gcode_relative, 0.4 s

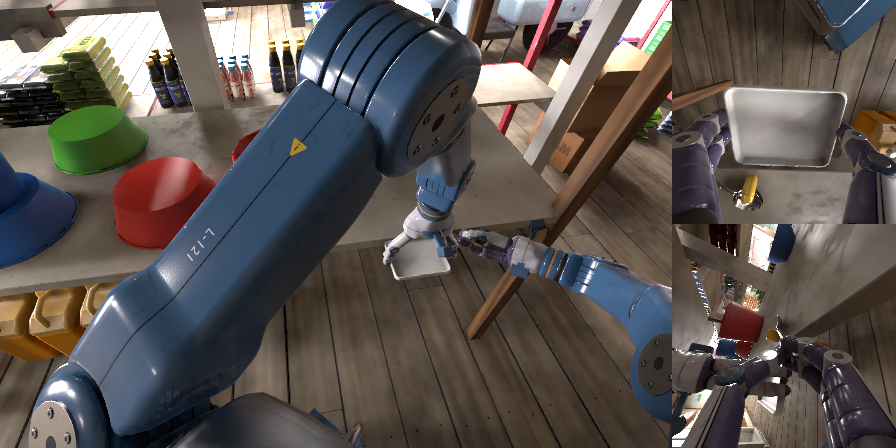R 669 90 738, 1 98 -20, 43 -19 -89, 0, tips 0 -3 144, 12 4 145, -12 4 146. L 573 155 720, 3 3 -100, -70 71 0, 115, tips 0 66 146, 12 -66 147, -12 -66 148. Camera 139 47 1289, 53 40 -75, 59 -81 -1

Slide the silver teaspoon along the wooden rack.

T1 G91 G1 X-10.6 Y-3.8 Z-0.9 A0.3 B0.0 C2.1 S0.3
T2 G91 G1 X-2.1 Y2.6 Z-0.1 A0.0 B0.0 C0.0 S100.3
